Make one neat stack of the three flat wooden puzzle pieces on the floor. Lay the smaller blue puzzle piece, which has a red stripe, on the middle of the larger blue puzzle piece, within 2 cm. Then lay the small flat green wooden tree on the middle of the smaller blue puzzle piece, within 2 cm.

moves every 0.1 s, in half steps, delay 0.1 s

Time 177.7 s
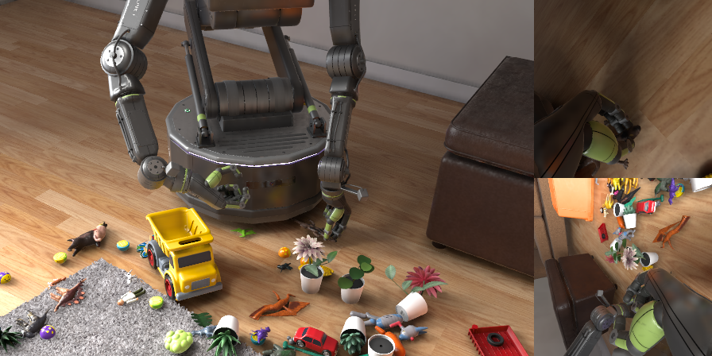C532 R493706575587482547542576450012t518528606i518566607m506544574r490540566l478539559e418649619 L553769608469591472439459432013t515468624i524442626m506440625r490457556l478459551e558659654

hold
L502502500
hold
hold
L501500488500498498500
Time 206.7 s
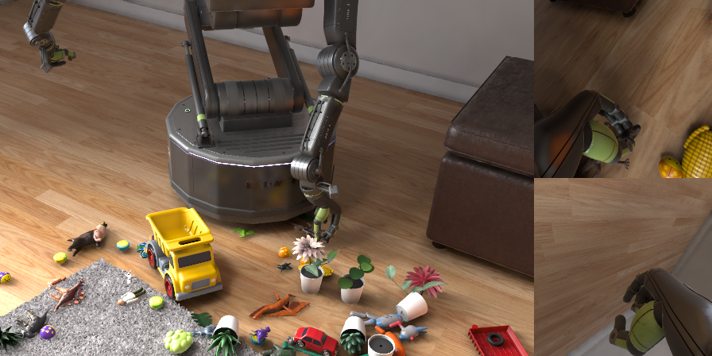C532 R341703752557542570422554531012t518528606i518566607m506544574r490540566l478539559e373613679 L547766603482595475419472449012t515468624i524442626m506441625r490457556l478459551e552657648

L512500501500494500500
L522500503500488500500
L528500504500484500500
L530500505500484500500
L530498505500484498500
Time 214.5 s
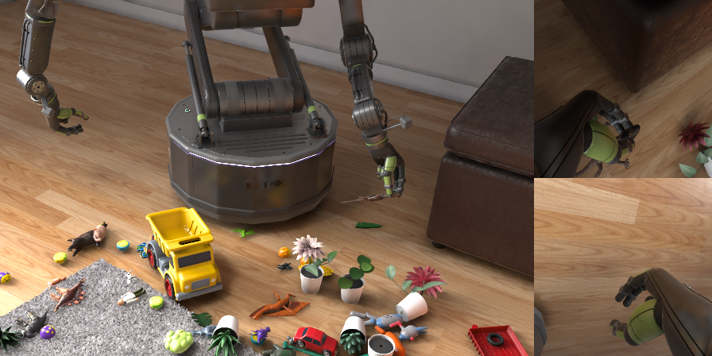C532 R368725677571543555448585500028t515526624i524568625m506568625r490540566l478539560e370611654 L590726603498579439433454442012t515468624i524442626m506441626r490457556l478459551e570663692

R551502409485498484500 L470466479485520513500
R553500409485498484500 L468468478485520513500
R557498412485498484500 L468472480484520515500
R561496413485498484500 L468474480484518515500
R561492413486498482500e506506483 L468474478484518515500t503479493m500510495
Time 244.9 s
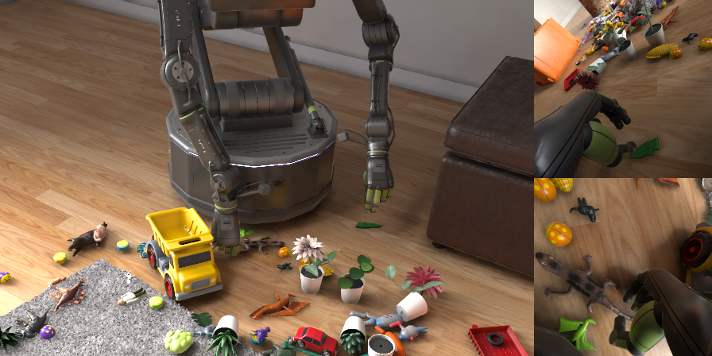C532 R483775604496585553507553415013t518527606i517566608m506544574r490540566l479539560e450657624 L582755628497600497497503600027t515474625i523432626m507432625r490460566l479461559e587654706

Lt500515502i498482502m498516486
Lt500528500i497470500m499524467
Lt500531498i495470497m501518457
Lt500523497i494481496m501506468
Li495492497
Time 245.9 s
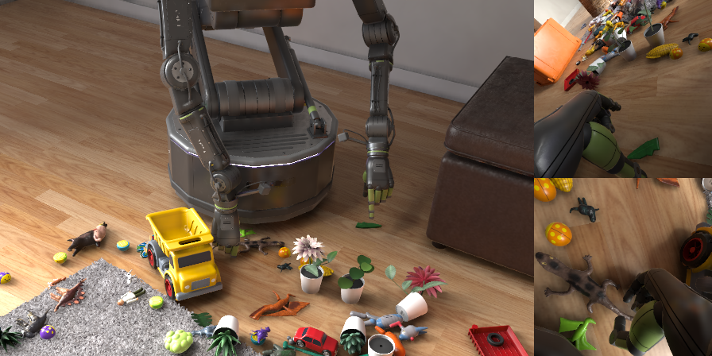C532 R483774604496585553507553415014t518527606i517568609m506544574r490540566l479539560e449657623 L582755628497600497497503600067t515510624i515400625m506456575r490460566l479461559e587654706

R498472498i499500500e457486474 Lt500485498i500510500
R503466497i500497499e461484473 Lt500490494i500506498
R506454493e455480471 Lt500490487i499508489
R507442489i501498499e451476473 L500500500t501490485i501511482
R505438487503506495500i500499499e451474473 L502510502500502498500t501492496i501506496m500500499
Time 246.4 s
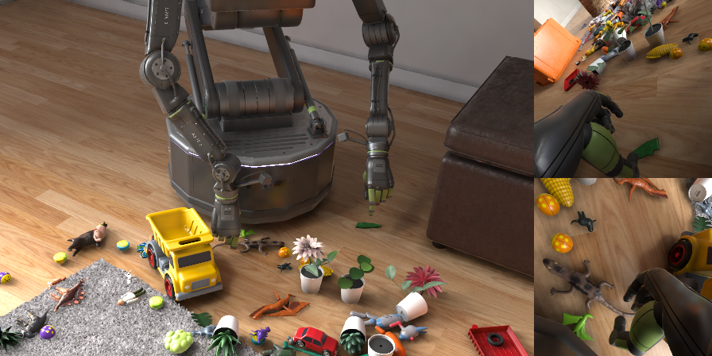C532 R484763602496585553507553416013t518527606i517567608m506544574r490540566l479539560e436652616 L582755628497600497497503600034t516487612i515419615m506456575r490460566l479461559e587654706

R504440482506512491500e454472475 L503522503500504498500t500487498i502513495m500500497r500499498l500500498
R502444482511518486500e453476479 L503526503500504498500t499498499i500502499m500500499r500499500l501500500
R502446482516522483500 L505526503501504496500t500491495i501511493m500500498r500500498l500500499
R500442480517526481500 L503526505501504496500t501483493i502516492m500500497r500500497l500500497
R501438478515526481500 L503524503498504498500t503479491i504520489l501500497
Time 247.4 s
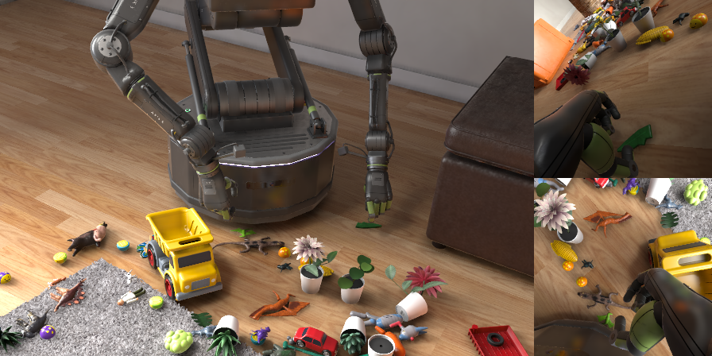C532 R486730591546563562492572431013t518527606i517566608m506544574r490540566l479539560e411639611 L584769630500600496503504600029t516484607i516422607m506457574r490460565l478461559e584658695

R490464481515526481500e470484507 L500518502m500499500r500500501
R488468481515526481500 L499518504
R486468478517526481500 L500516502
R486470480517526481500 L500510502
R486472480515526481500
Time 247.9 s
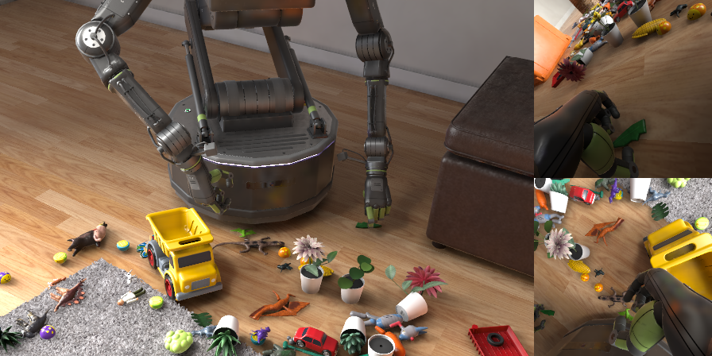C532 R483720585571544555491583445013t518527606i517566608m506544574r490540566l479539560e403636614 L583773631500600496503504600030t516484607i516422607m506456574r490460566l478461560e581659690

R484472478515526481500
R484470480517526481500
R484470480515528481500
R484472480515526481500
R486472480515524481500
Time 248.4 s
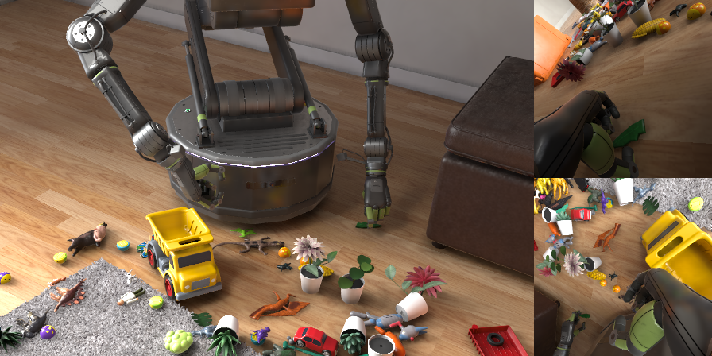C532 R480711579589523538494591459013t518527606i517566608m506544574r490540566l479539560e397635620 L583773631500600496503504600030t516484607i516422607m506456574r490460566l478461560e581659690

R487474483512522482500
R490482488509518488500
R494488490508512492500
hold
hold
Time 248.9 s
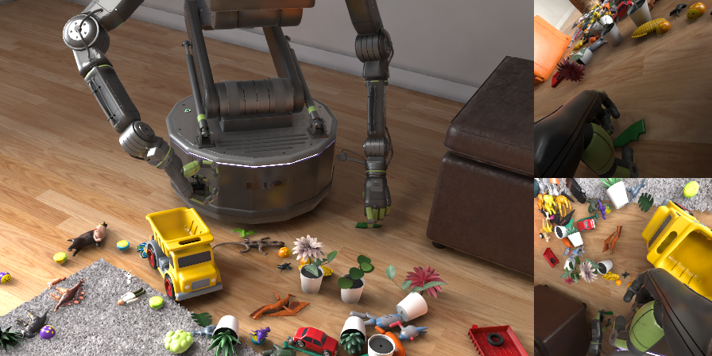C532 R478706575596511526499594467013t518527606i517566608m506544574r490540566l479539560e395636623 L583773631500600496503504600030t516484607i516422607m506456574r490460566l478461560e581659690

hold
L500502500500502500500
L500506500
L498508500
L498508500
L498506500
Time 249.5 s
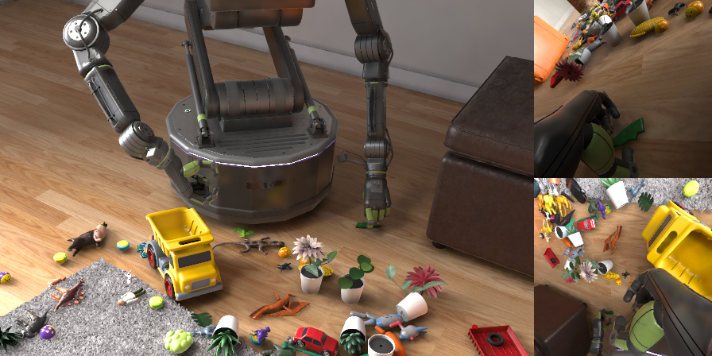C532 R478707575596511527499594467013t518527606i517566608m506544574r490540566l479539560e395636623 L583775631500600496504504600030t516484607i516422607m506456574r490460566l478461560e580660688

L498506500
L498508500
L500508500
L500508500
L498506500
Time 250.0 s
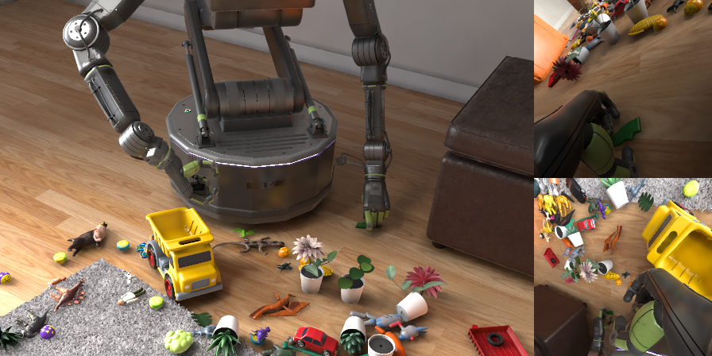C532 R478707575596511527499594467013t518527606i517566608m506544574r490540566l479539560e395636623 L583777631500600496504504600030t516484607i516422607m506456574r490460566l478461560e578661684

L500506500
L502506500
L500506500
L500500500
hold
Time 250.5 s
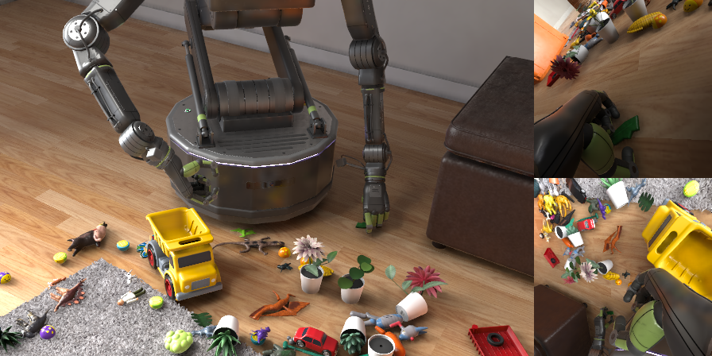C532 R478707575596511527499594467013t518527606i517566608m506544574r490540566l479539560e395636623 L583778631500600497504503600030t516484607i516422607m506456574r490460566l478461560e577661681

hold
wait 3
Lt500499499i500501500
Lt501496499i501505500
L498502500t501495499
Lt501495500i501505500
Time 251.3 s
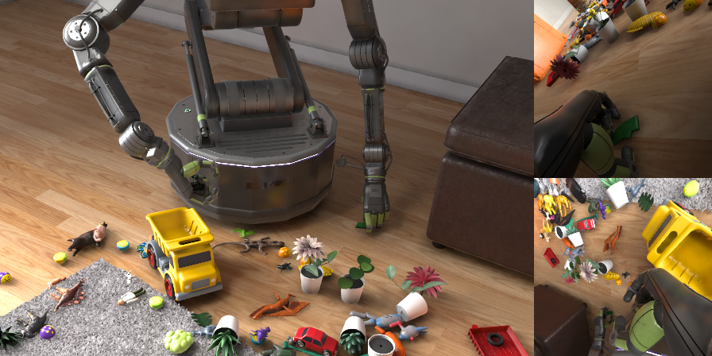C532 R478707575596511527499594467013t518527606i517566608m506544574r490540566l479539560e395636623 L583778631500600496504504600025t517481606i517426607m506456574r490460566l478461560e576661680

L500500500i500505500
Lt500497500i500505500
Li500505500
Lt500498500i501505500
Lt500497500i500505500
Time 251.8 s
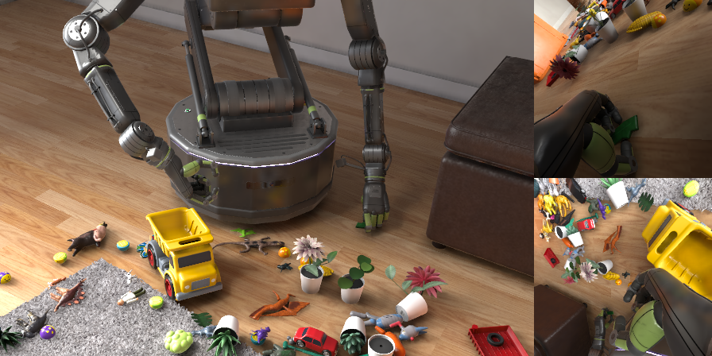C532 R478707575596511527499594467013t518527606i517566608m506544574r490540566l479539560e395636623 L583778631500600496504504600017t517477606i517433608m506456574r490460566l478461560e576661680

Lt501496500i501505500
Lt501496500i501505500
Lt500501500i500501500
Lt500498499i500503498m500500499r500500499l501500499
Lt500494498i501505497m500500497r500500497l501500497
Lt500492498i501507497m500500497
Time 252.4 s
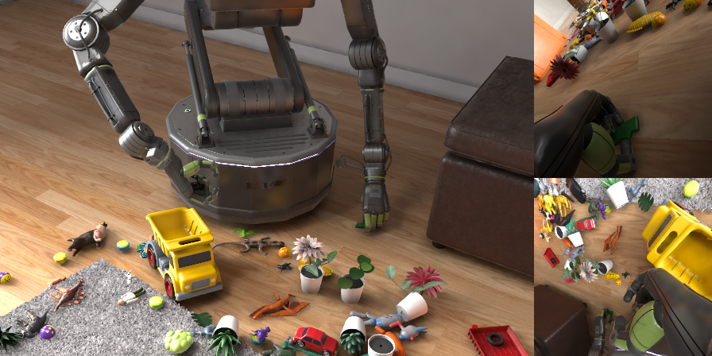C532 R478707575596511527499594467013t518527606i517566608m506544574r490540566l479539560e395636623 L583778631500600496504504600012t517474606i518437607m506456573r490460566l479461559e576661680

Lt500494498m500500497r500500497l501500497
Lt500493497i501509496m500500497r500500497
Lm500500497r500500497l500500498
Rt500498504i499504506 Lm500500497r500500497l500500498
Rt500488514i497515515
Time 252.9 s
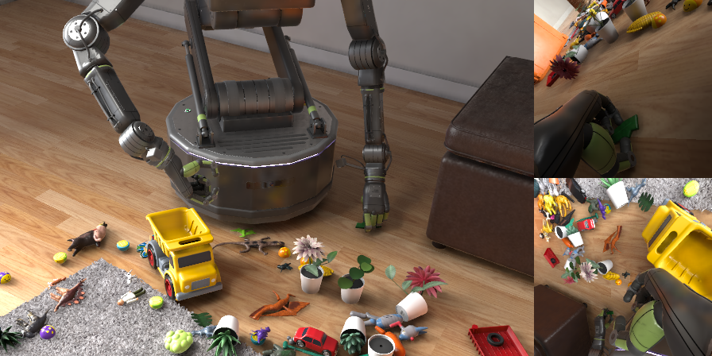C532 R478707575596511527499594467013t518527606i517567608m506544574r490540566l479539560e395636623 L583778631500600496504504600011t517472606i518436608m506456568r490460561l479461555e576661680

Rt500474518i498529516 Lm500500497r500499497l500499498
Rt500468512i499532508
Rt498474502 Li502509496m500500497l500499498
Rt497487498i501509498 Lm500499498r499499498
Rt498494498
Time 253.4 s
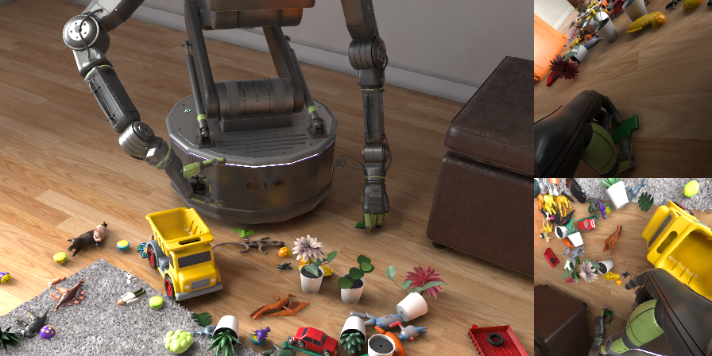C532 R478707575596511527499594467068t517491624i515604624m506544574r490540566l479539560e395636623 L583778631500600496504504600011t517472606i518436608m506456564r491459557l479460552e576661680

hold
Rt500499500 Lr500498499l500499499
Rt500510502i500490502 L500498500
Rt500518502i500481502 L500492500
Rt500515501i500483502 L500484500
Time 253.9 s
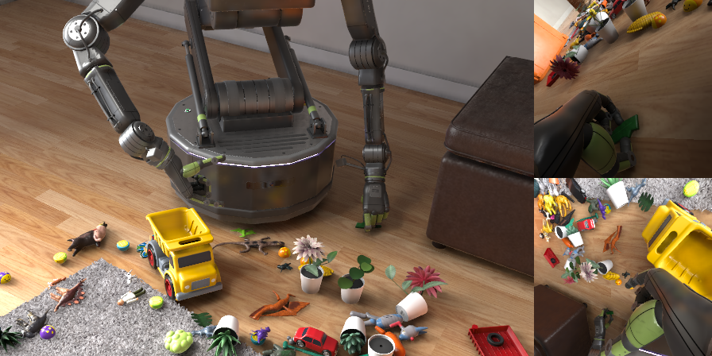C532 R478707575596511527499594467057t515498625i515595625m506544574r490540566l479539560e395636623 L583778631500600496504504600011t517472607i518436608m506455563r490457556l478458550e577661682

Rt500510499i500487500 L500480500
Rt500510500i500489500 L501476496
Rt500514500i500489500 L502464492
R502498500t500505500i500497500 L503452488500502502500
R506494501503500505500t501518497i502483497m500500498r500501498l500501498 L500440484
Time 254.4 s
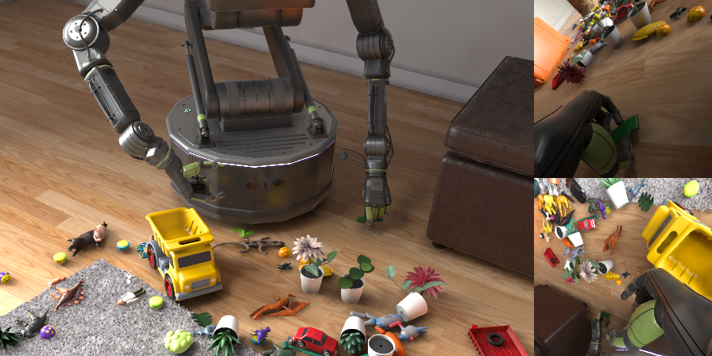C532 R478706576596511527499594467030t515516625i515577626m506544574r490540566l479539560e395636623 L584769629500600496504504600011t517472607i518436608m506455563r490457556l478458550e585657694

R510490502504500509500t500502500i500496500m500500501r500501500l500501500 L490434479497502503500
R511488505506502510500t499502500r500500501 L481424475495506505500
R511488505506502510500t499497501l501500501 L472412469492510506500
R513488505506500512500 L467406466492512506500
R513488505506500512500 L463408465492510506500
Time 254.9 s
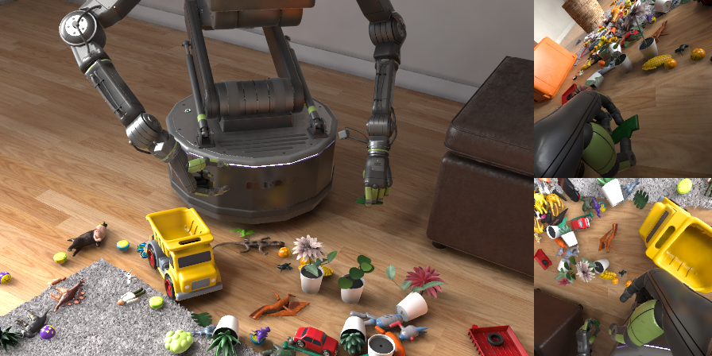C532 R481704577595518527490595471023t515520624i515573626m506544575r490540566l479540560e394631619 L578747622496600492511509599011t517472607i518436608m506455563r490457556l478458550e594650704

R511488505506502510500 L453414461490510508500
R511488505506502510500 L442424458490512508500
R516490504506500512500 L431436452492512508500
R516492504506500512500 L421450449492512508500
R517494506504500509500 L415462448492510506500
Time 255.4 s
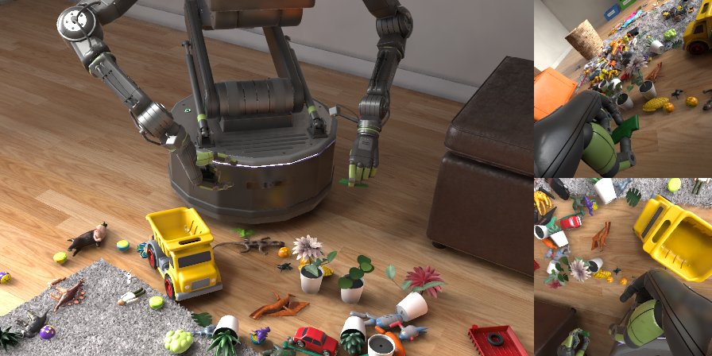C532 R484701578593526527480595477023t515520625i515573626m506544575r490540566l479539560e394628615 L561727610488598484520518596011t517472607i518436608m506455563r490457556l478458550e597649703

R519496506504502509500 L413466448490510506500
R525498508 L411466447490512508500
R529502509502500502500 L413468448492512506500
R533504509 L413468448492510506500
R533506509502500502500 L413468448490510506500
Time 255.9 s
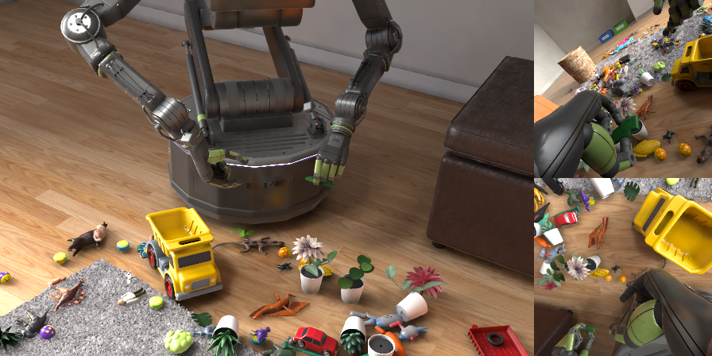C532 R491702580592529527476595479023t515520625i515573626m506544575r490540566l479539560e398629612 L536718595480596478529527592011t517472607i518436608m506455563r490457556l478458550e587657692

R531508509e519506488 L418470453492510506500
R531510509 L426470457492510506500
R529510509 L444478467495508505500
R527508508 L462486477495504503500
R516504504 L482492488498502502500
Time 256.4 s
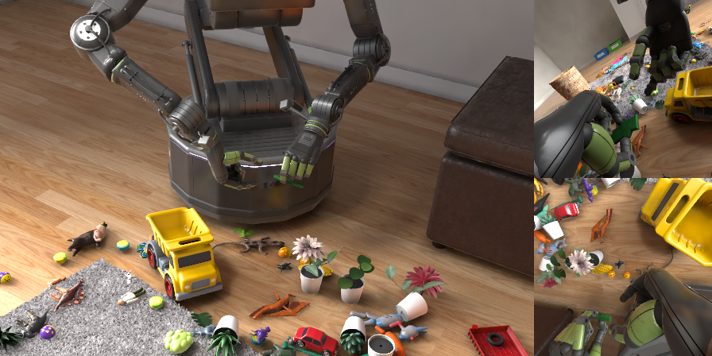C532 R499704582592530527475595480023t515520625i515573626m506544575r490540566l479539560e403632610 L518711585474593474534534588011t517472607i518436608m506455563r490457556l478458550e578661681

R506500501 L495496497
hold
hold
hold
R511506505502500502500t500502500i499499500
R524512512t501510498i501491498m500500499r500500499l500500499
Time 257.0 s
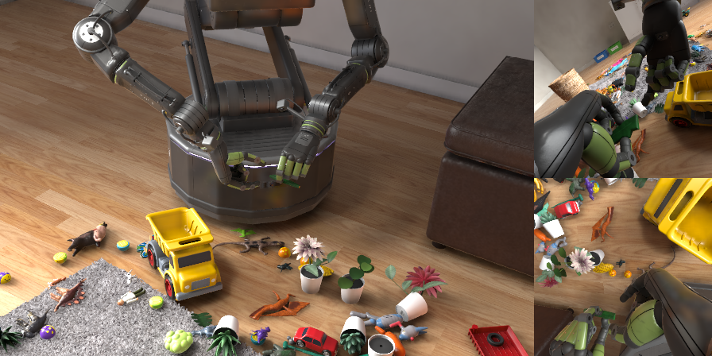C532 R501705583591531527474594480023t515521625i515573626m506544575r490540566l479539560e405633610 L517711584474593474535534587011t517472607i518436608m506455563r490457556l478458550e578661681

R530514513t500504500i500497500r499500500l500499500
R530514513t501511498i501490498m500500498r500500499l500500499
R528514512502502500500t499498501i499502501m500500501r500500501l500499500
R522512511m500500501l500500501
R513506507l500500501
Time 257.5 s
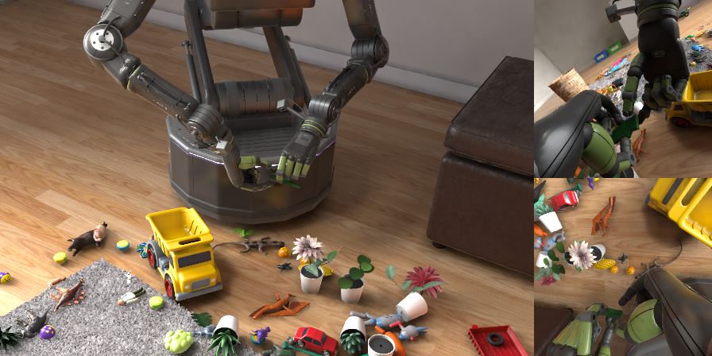C532 R509709586591531527474595481014t515527624i515568625m507544574r490540566l479539560e410637609 L517711584474593474535534587011t517472607i518436608m506455563r490457556l478458550e578661681

Rt500498500
hold
Rr500500499
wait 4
R502498500
hold
hold
hold
Rt500505500i500494500
hold
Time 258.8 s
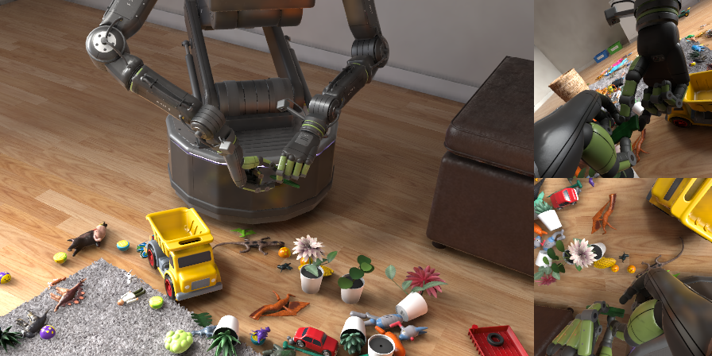C532 R509709587591531526474595481015t515526624i515568626m507544574r490540566l479539560e411637609 L517711584474593474535534587011t517472607i518436608m506455563r490457556l478458550e578661681

Ri500493500
Rt500504500i501493500
Ri501493500
Rt500504500i501493499
Rt500504500i501493499
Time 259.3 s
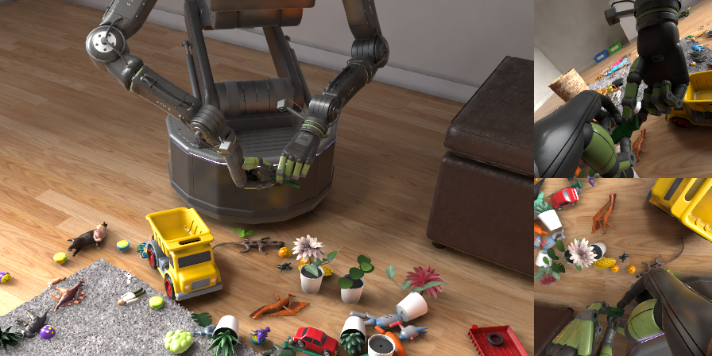C532 R509709587591531526474595481003t515532624i516557626m507544574r490540566l479539560e411637609 L517711584474593474535534587011t517472607i518436608m506455563r490457556l478458550e578661681

Rt500504500i500497500
Rt500502500i500501500
Rt500506498i501493497m500500499l500500499
Rt502513495i503485493m500500497r500500497l501500497
Rt502518493i504480491
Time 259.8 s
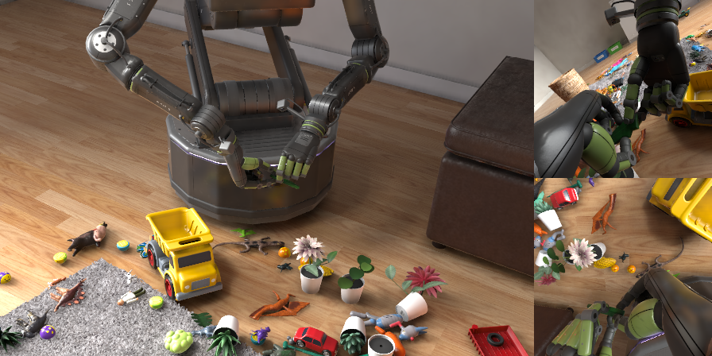C532 R509709587591531526474595481000t515536624i516554625m507544573r490540565l479539559e411637609 L517711584474593474535534587011t517472607i518436608m506455563r490457556l478458550e578661681

Rm500500497r500500497l501500497
Rm500500497r500500497l501500497
Rm500500497r500500497
Rm500500497r500500497l500500498
Rm500500497r500501497l500500498
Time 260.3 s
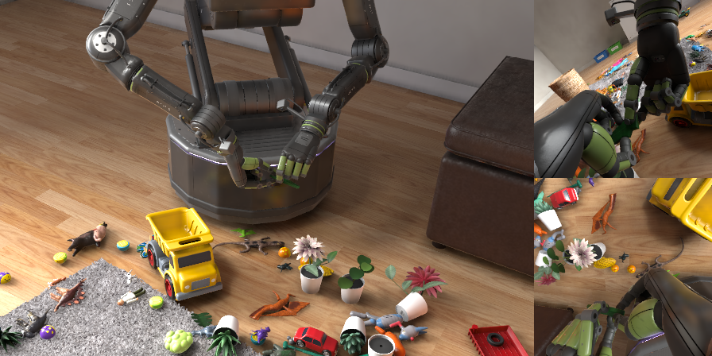C532 R509709587591531526474595481000t515536624i516553625m507544567r490540559l479539554e411637609 L517711584474593474535534587011t517472607i518436608m506455563r490457556l478458550e578661681

hold
Rm500500497r500501498l500501498
hold
Rm500500497r499501498
hold
Rm500501499r500501499l500501499
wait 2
Rr499501499l500501500 L500498500t500497498i501505498
Lt500501500i500501500
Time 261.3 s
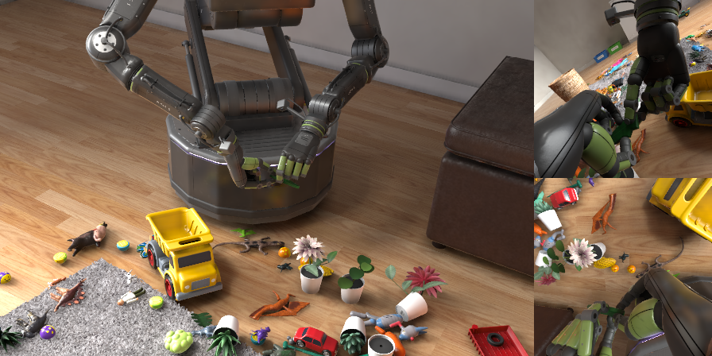C532 R509709587591531526474595481000t515536624i516553625m507545563r490542556l478541551e411637609 L517711584474593474535534587011t517471606i518436608m506455563r490457556l478458550e578661681

Lt500502500i500498500
L502498500t499505501i499496500
Lt499509500i499489499m500501503r500501502l500501501
L500496500t498511500i498487499m500500506r500504504l501502505
L503480505i499491499m500500506r500501505l500501504
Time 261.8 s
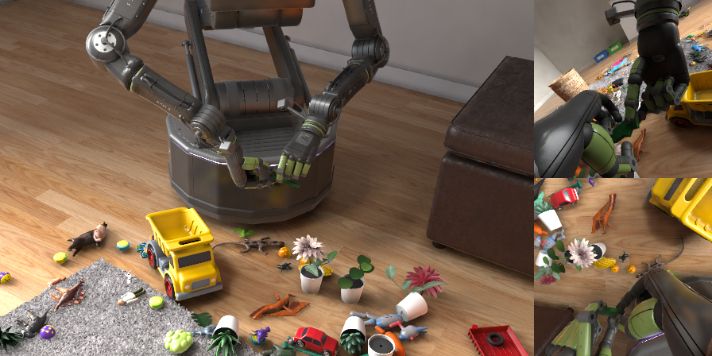C532 R509709587591531526474595481000t515536624i516553625m507545563r489543556l478542551e411637609 L517711584474593474535534587026t516481607i517425608m506456566r490459558l478460552e578660681

L510466508t500503500i499497500m500500506r500501503l501502504
L518462512m500501505r500499504l501501504
R496498499 L521464515l501500504
R479498493 L525474516505506495500m500500502r500499503
R459500489 L529486515508512490500r500500502
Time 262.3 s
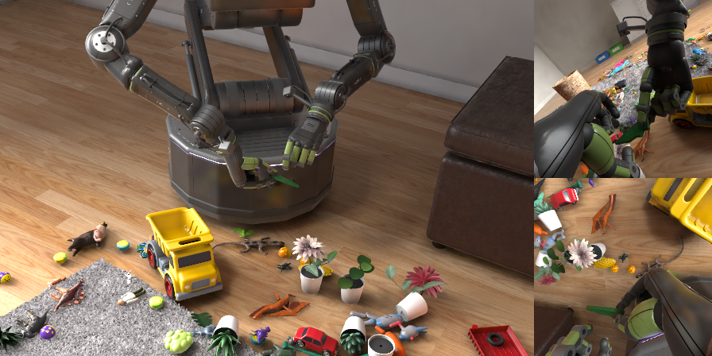C532 R507709586591531526474595481000t515536624i516553625m507545563r489543556l478542551e410637610 L522702588475594476536532587030t516484607i516422608m506457573r490458564l479461559e585658684

R448502492498502502500 L533498516509514488500l500500501
R443502499495504503500e459478511 L537508519511516488500r500501501
R430502509492510508500 L533520518511516488500
R414504516487516511500 L526530514511516488500r500501501
R405506520485518513500 L518534512511514486500
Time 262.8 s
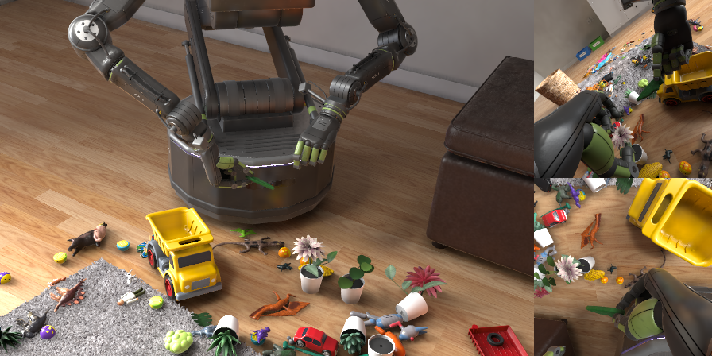C532 R489710587591538517467591477000t515536624i516553625m507545563r489543556l478542551e396630615 L531706593484598488552519583030t516484607i516422608m506456574r490460566l479461560e597650678

R399504522483520513500 L514534509509514486500
R397504522483520513500 L510538510509516488500
R396506524484520515500 L510542510511516488500
R398508524484520515500 L508546510511516486500
R400512527483518513500 L506548510511514486500
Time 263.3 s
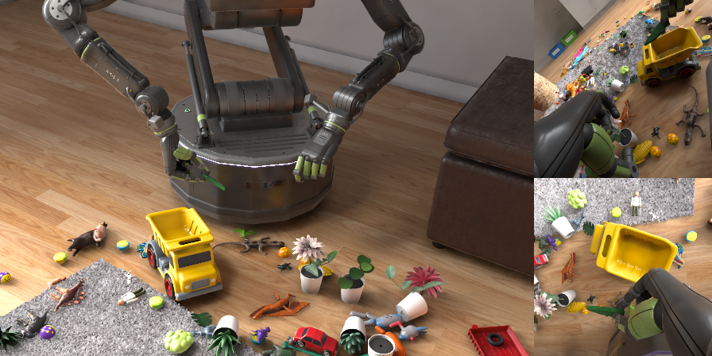C532 R460713593586550494450582471000t515536624i516553625m507545563r489543556l478542551e380622632 L534717596496600499565504576030t516484607i516422608m506456574r490460566l479461560e598649671

R401518529485518513500 L506550510511514488500
R405522532485516511500e473484566 L506550510509516488500
R415526532488514510500e481498576 L506546508509514488500
R425530532492512508500e490510582 L506540508508512490500
R427534535492512508500e497516587 L505536507508512492500
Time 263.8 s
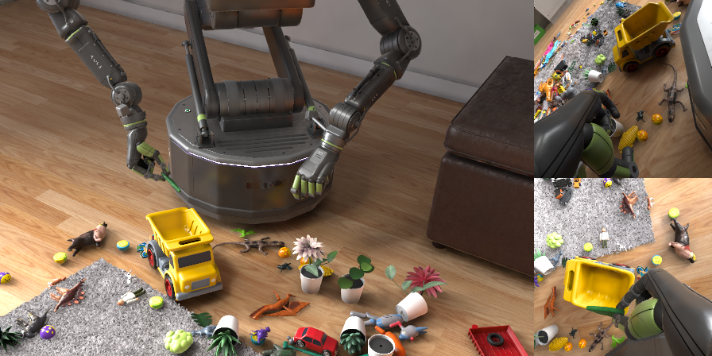C532 R436719601579557476439573470000t515536624i516553625m507545563r489543556l478542551e373619651 L536730599508599508574489566030t516484607i516422608m506456574r490460566l479461560e594649664

R421538540490512508500e506520600 L505534507506510491500
R417546543490512510500e522532614 L503526505506506493500
R419558543489514512500e541548616 L502514502503504497500
R435572534490514510500e557562593
R462590522e565576548
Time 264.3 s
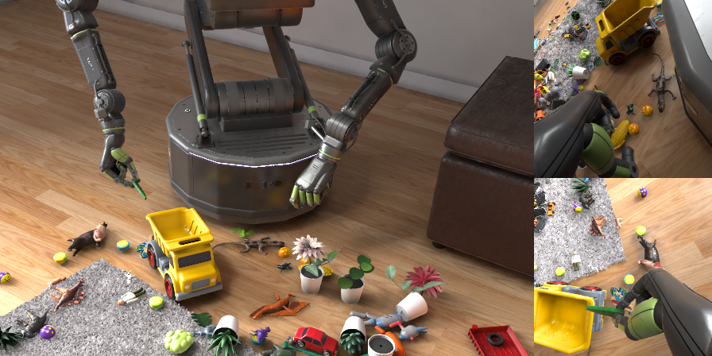C532 R414734611571560462429564470000t515536624i516553625m507545563r489543556l478542551e381629678 L537736600514598511577482561030t516484607i516422608m506456574r490460566l479461560e592650661

R490596510497504503500
R508592502
R521582497500502502500
R530568493
R536552494
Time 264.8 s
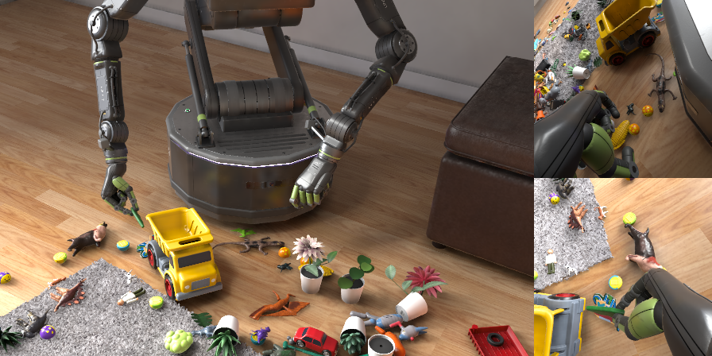C532 R417758612569560460428563470000t515536624i516553625m507545563r489543556l478542551e399648675 L537736600514598511577483561030t516484607i516422608m506456574r490460566l479461560e592650661

R534538493
R526524496
R513510497
hold
hold
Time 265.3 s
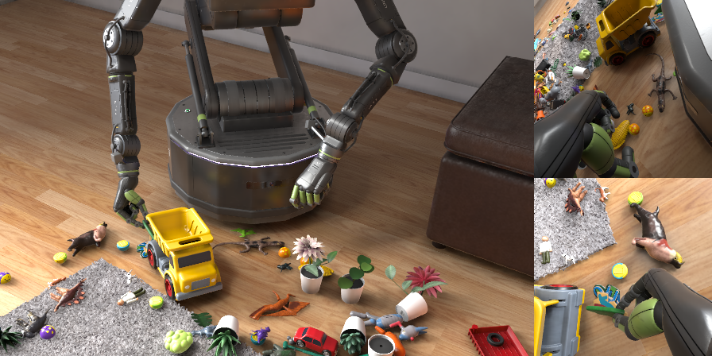C532 R423764611569560460428563471000t515536624i516553625m507545563r489543556l478542551e406654672 L537736600514598511577483561030t516484607i516422608m506456574r490460566l479461560e592650661

Rt503518493i503483492
hold
hold
R498500502t504516494i498482492
hold
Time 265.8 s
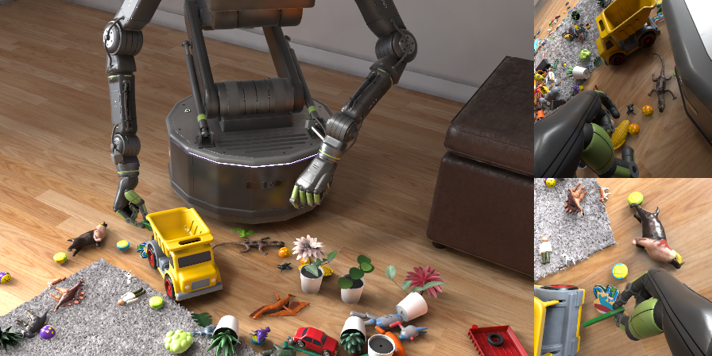C532 R422764611569560460428563471000t512538623i521553625m507545563r489543556l478542551e406654672 L537736600514598511577483561030t516484607i516422608m506456574r490460566l479461560e592650661

Rt508515495
hold
hold
R502500500502506498500t506518493i503483492
R504504501504510499500
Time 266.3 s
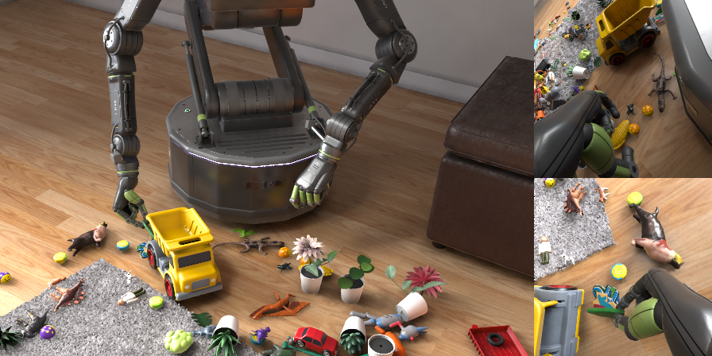C532 R422764611569560459428563472000t516536624i518553625m507545563r489543556l478542551e406654672 L537736600514598511577483561030t516484607i516422608m506456574r490460566l479461560e592650661

R504506501504512499500
R504506499505512497500i497482491
R504506499505512497500
R504506499505512497500t508517494
R504506501504514499500i503484493
